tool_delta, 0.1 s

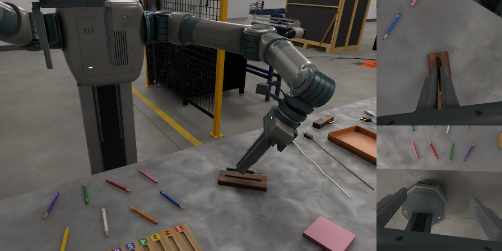R -252 165 693, 0 100 0, -92 0 -38, 128. L 143 421 633, -49 87 11, 22 0 98, 7. Camera 1321, 0 43 90, 100 -1 0

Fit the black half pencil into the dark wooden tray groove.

R500500500500500500500 L498501500499499501494
